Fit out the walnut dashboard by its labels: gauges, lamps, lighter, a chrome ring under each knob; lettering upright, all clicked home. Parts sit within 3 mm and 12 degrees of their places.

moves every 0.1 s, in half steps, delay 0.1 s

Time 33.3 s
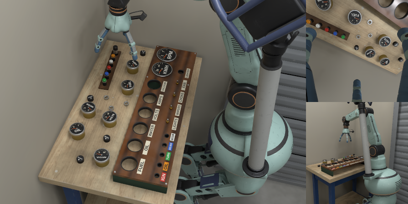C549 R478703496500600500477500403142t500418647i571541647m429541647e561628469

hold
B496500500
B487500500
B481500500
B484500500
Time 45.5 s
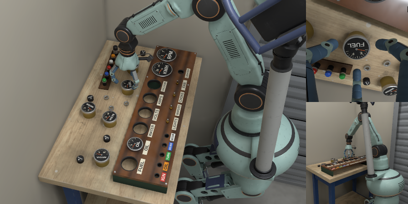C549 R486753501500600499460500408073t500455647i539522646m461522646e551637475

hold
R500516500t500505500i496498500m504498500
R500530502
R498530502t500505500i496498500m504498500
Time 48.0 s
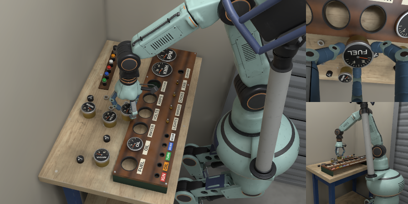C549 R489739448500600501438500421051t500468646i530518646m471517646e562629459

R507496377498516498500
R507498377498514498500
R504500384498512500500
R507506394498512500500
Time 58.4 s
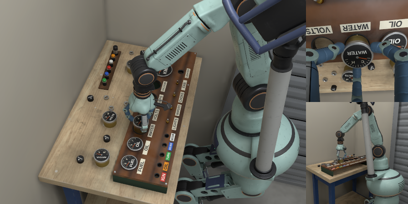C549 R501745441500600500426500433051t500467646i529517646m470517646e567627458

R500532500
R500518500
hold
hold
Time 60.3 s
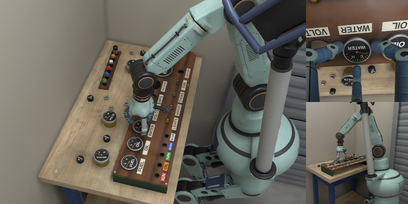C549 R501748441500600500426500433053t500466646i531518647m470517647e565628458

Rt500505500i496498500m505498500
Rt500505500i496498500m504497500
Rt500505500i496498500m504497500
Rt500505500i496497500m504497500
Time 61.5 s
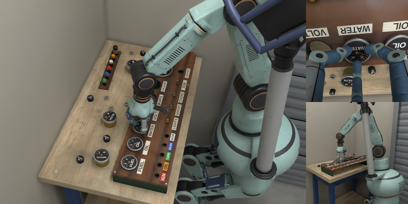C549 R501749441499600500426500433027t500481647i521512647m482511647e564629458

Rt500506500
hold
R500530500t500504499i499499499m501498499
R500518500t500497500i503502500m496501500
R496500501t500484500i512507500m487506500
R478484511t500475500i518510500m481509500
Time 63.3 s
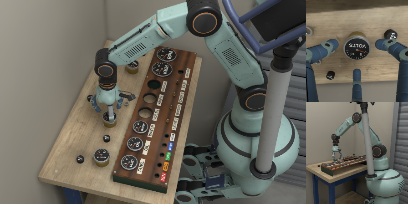C549 R471753457500600500427500432073t500455647i538522647m461522646e543641460

R500528500
R500528500t500505500i496498500m504498500
R502522500t500505500i496497500m504498500
Rt500505500i496497500m504498500
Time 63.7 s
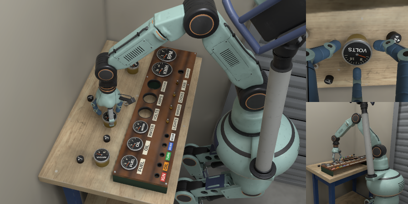C549 R471758457500600500427500432064t500460647i535520647m465520646e541642460

R500504500t500505500i496497500m504497500
Rt500505500i495498500m504497500
Rt500505500i495498500m504497500
Rt500503499i496498499m504498499
R500498500t500509497i488493496m512493496
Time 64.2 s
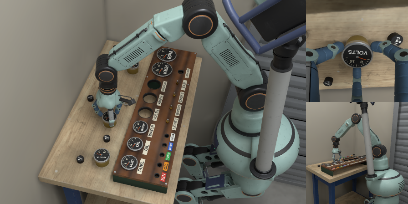C549 R471759457500600500427500432054t500466647i530518647m469518647e540643460

R500486500t500515494i481488492m520489492
R502470500500498498500t500517494i479487491m521488491
R512450499500496500500m521488492
R523434501500494500500
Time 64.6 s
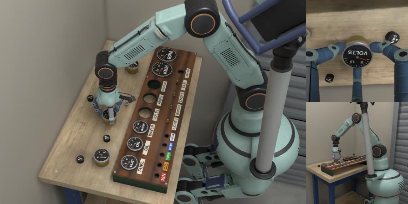C549 R471754457500600500428500431051t500467646i529517646m470518646e542642460

R542432503500492500500
R561446505500490500500
R582462508500488500500
R596476509500488500500
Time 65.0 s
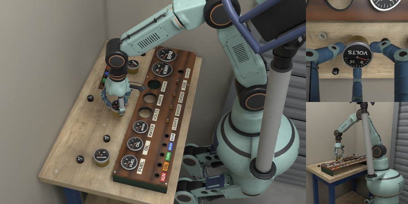C549 R482741458499600500432499426051t500467646i529517646m470518646e554634461

R598488508500490498500
R592496508502492498500
R565504506502494498500i479489492m519487493
R535506502
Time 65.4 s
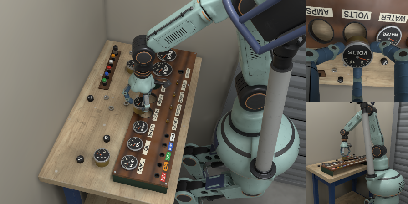C549 R502739460499600500438500422051t500467646i529517646m470518646e572626462

R515504501
hold
hold
hold
R500512500500498500500
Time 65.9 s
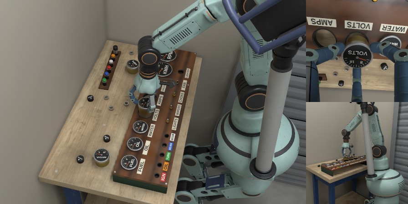C549 R505740460500600500438500421051t500467646i529517646m469518646e575625462

R502524502i481488492m521487492
R502534502
R500536500
R500536500
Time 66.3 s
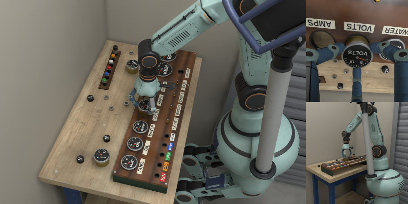C549 R505745460500600500439500421051t500467646i529517646m470517646e572626462

R500530500
R500518500
hold
R502500500
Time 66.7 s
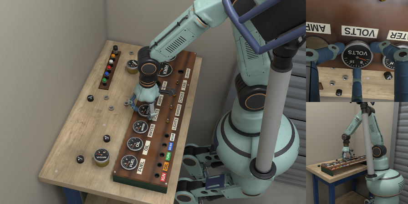C549 R505751460500600500439500421051t500467646i529517646m470517646e568627462

hold
Rt500512496i485491494m516491494
R500498500t500504499i495497499m506497499
R500496500t500499500i501500500m499500500
R500492500t500497500i503502500m497501500
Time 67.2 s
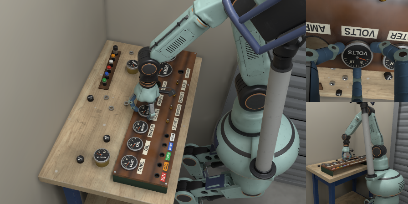C549 R505751460500600500439500421052t500467646i529517646m470518646e568627462

R498486500t500496500i503502500m496502500
R498484500
R498486498t500497500i502501500m499501500
R500492498
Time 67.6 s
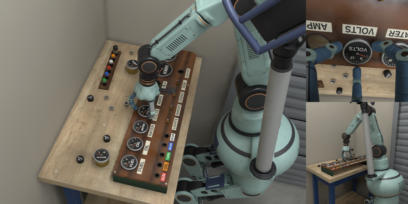C549 R505749460500600500439500421059t500463646i532519647m466520646e569627462

R500498500
Rt500499500
Ri501500500
Rt500505500i496497500m504497500
Rt500505500
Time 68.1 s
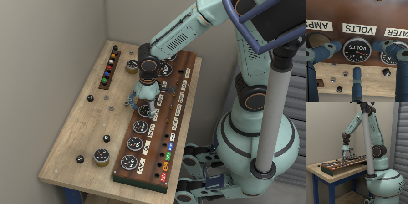C549 R505748460500600500439500421062t500461646i534519647m466520646e570626462

R500502500i496498500m504498500
Rt500505500i496498500m504498500
Ri496498500m504498500
Rt500504500i496498500m504498500
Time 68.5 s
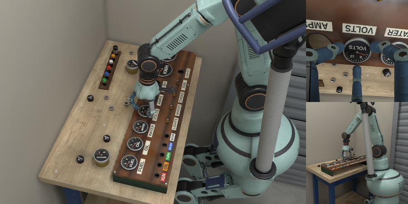C549 R505748460500600500439500421050t500467646i529516647m471517646e570626462

Rt500504500i496498500m504498500
Rt500504500i496498500m504498500
Rt500504500i496498500m504498500
Rt500504500i496498500m504498500
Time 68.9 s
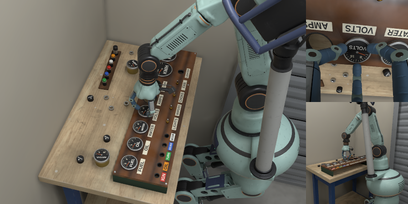C549 R505748460500600500439500421040t500472646i524514647m475514646e570626462

R500502500t500504500i496498500m504498500
R500510500t500504500i496498500m504497500
R500518500t500504500i496497500m504497500
R500524500t500504500i496498500m504498500
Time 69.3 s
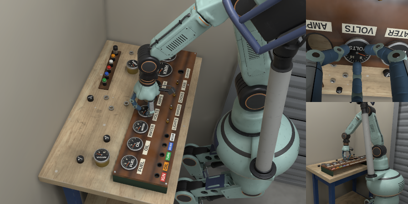C549 R505749460500600500439500421031t500476646i521512646m479512646e569627462

R500532500t500505500m504498500
hold
R500532500t500505500
Rt500505500i496497500
Rm504497500
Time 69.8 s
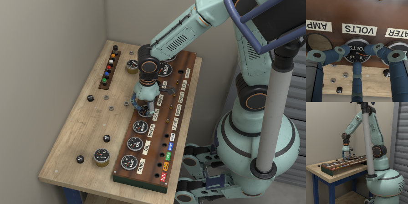C549 R505749460500600501439500421031t500477647i520512647m479513647e569627462

R500530500t500493500i505502500m496502500
R500516500t500479499i517509500m483509500
R501500504t500471498i524513499m477513499
R497482523500496500500t500470499i526515500m474515500
R490470547500492500500t500492500i514508500m486508500
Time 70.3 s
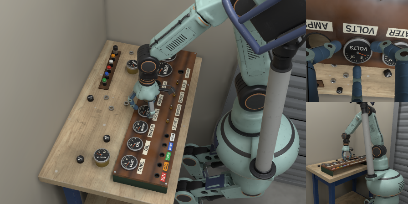C549 R505748461500600500439501420068t500455646i536520646m465521646e569627462

R483476580500482500500t500503501i501501500m499500500
R477490608500472500500t500507502i495498501m505497501
R476502618500468500500t500504501i495497501
R474508621500466500500t500502500
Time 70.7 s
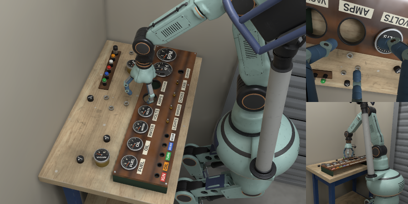C549 R501744480500600500453500412077t500454647i541524646m459523647e569627464

R474510621502466502500i498499500
R476512620502466502500
R476514620502466500500
R474516621502466500500
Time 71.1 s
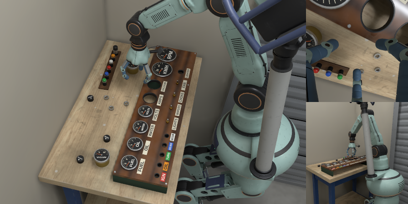C549 R496747506500600499477499403073t500456647i539522647m461522647e560632472

R477518614502470502500
R480520603502474502500
R484522573502484502500
R489520541502492502500
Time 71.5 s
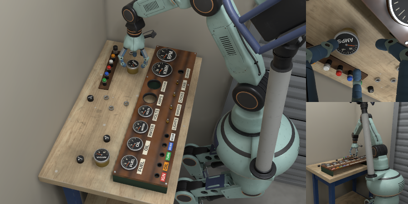C549 R491751530500600499497499400073t500456646i539522647m461522647e551640484

R496512517
hold
hold
hold
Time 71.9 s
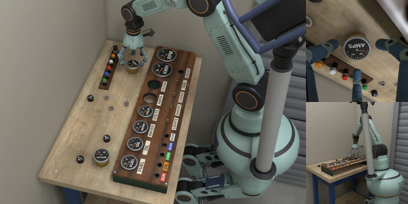C549 R490753533500600500500500400073t500456646i539522647m461522647e549643488

R498516500t500505500i496497500m505497500
R500530500
R500530500t500505500i496497500
R500522500t500505500i495498500m505497500
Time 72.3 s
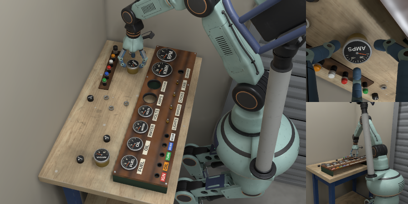C549 R490757533500600500499500400065t500460647i536520647m465520647e548644488

Rt500505500i495498500m505497500
R500502500t500505500i495498500m505497500
Rt500505500i495497500m505497500
Rt500501500i499499500m501499500
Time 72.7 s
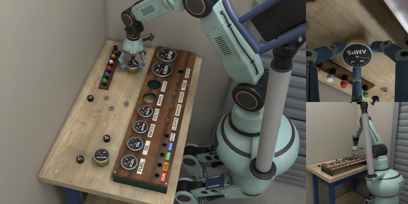C549 R490759533500600500499500400054t500465647i531518647m469518647e547645489

Rt500506498i492495497m509495497
R500498500t500512496i484491494m517490493
R500484500t500517494i478488491m522487490
R501466496500504500500m521488491
R506448482500514500500
R512434464500524500500
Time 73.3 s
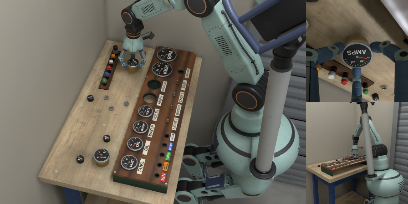C549 R490755533500600500498500400051t500467646i530517646m471516646e548643488

R523436439500534500500
R530450417498542498500
R535466402498546498500
R539480393500548498500
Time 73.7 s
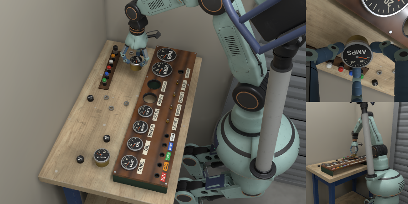C549 R495743521499600500474500403051t500467646i530517646m471516646e557634478

R542488386500548498500
R540494386498548500500
R539498391498546500500
R537500399498540498500
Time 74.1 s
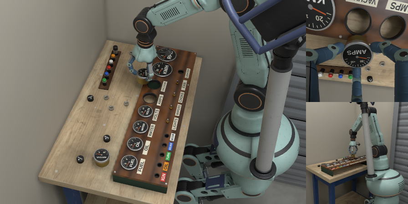C549 R503739496499600501441500419051t500467646i530517646m471516646e570627467

R526504426498526498500
R515506456498512498500
R506504480
R503502493
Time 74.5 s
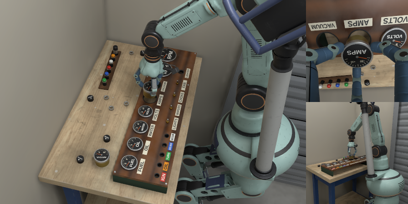C549 R509740480500600501426500433051t500467646i530517646m471516646e577624463

hold
hold
R498512500500498500500
R500524500
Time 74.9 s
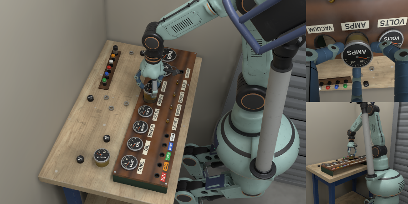C549 R509740479500600500426500433051t500467646i530517646m471516646e577624463

R500532500500498500500
R500536500
R500536500m521490492
R500530500
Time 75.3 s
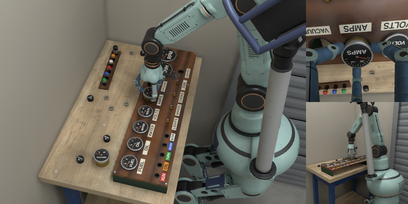C549 R509747479500600500427500432051t500467646i530517646m471516646e573626464

R500518500
hold
hold
hold
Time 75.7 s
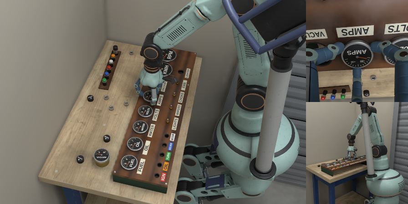C549 R509751479500600500427500432051t500467646i530517646m471517646e570627465

Rt500508498i489494497m511494497
R500496500t500499500i499500500m501500500
R500490500t500498500i502501500m498501500
R500486500t500496500i503502500m497502500
R500486500
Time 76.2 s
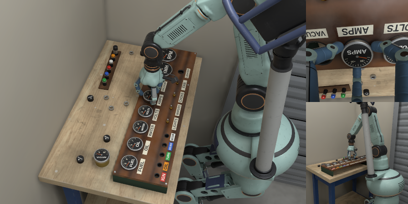C549 R509750479500600500427500432055t500465646i532518647m469518647e570627465

R500486500i502501500m498501500
Rt500498500m498501500
R500498500
hold
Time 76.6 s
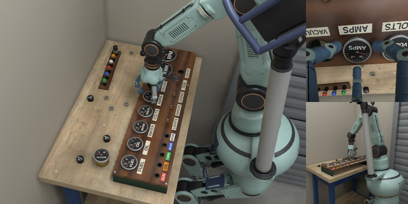C549 R509748479500600500427500432061t500461646i534519647m466519647e572626464

hold
Rt500504500i496498500m504497500
R500502500
Rt500504500i496498500m504498500
Rt500504500i496498500m504498500
Rt500504500i496498500m504498500
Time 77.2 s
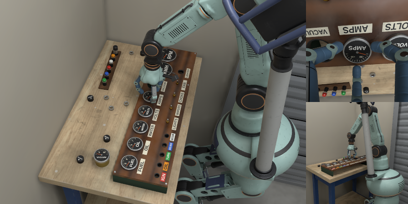C549 R509748479500600500427500432053t500465646i530518646m470517647e572626464

Rt500504500i496498500m504498500
Rt500504500i496498500m504498500
Rt500504500i496497500m504498500
Rt500504500i496497500m504498500
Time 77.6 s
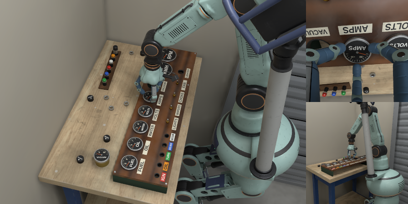C549 R509748479500600500427500432044t500470646i526515646m474515647e572626464

R500502500t500504500i496497500m504498500
R500510500t500504500i496498500m504497500
R500518500t500504500i496498500m504497500
R500524500t500504500i496498500m504498500
